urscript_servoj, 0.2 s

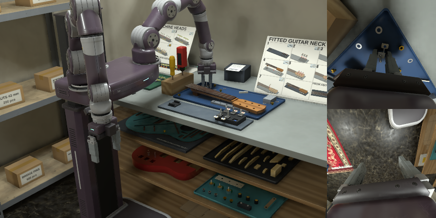R joints 32 22 28 120 0 9 -32, 300 -337 87, 0 0 -100, 0 100 0, 94. L joints 77 47 16 100 -1 16 -131, 144 567 24, 0 1 -100, 81 59 0, 26. Torso joints 748. Base. Camera 1250 -1195 767, -58 72 -39, 79 61 -5
servoj([0.5560, 0.3881, 0.4948, 2.0974, 0.0026, 0.1626, -0.5586]) # right
rq_move(0) # right
servoj([1.3494, 0.8286, 0.2845, 1.7392, -0.0162, 0.2818, -2.2790]) # left
rq_move(184) # left
set_torso([0.748])
set_base([0.000, 0.000, 0.0000])

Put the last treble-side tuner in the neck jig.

servoj([0.5557, 0.3880, 0.4948, 2.0974, 0.0018, 0.1626, -0.5576]) # right
servoj([1.3473, 0.8292, 0.2841, 1.7384, -0.0176, 0.2836, -2.2756]) # left
rq_move(219) # left
set_base([0.000, 0.000, -0.0001])
